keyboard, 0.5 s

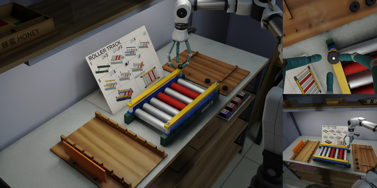R 179 867 1381, -1 100 0, 0 0 -100, 43, tips 0 -28 200, 25 14 200, -24 14 200. Base. Camera 1815, -1 61 79, 100 1 0

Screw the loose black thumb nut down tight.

> d2 f9 q21 x2 index -1 -1 0
